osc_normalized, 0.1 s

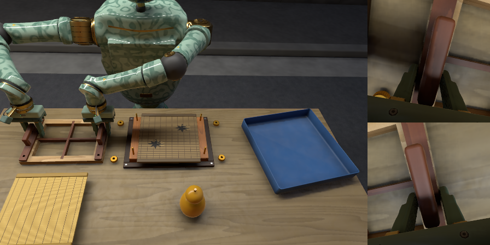R 413 -414 21, 19 0 -98, 0 -100 0, 35. L 409 -157 16, 17 -1 -99, 0 -100 0, 35. Base. Camera 1026 94 800, -65 7 -76, 5 100 5

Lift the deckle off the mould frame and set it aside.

[0.000, -0.002, 0.000, -0.006, 0.003, 0.000, 0.11, -0.002, -0.002, -0.006, 0.001, 0.002, 0.003, 0.11, 0.000, 0.000, 0.000]
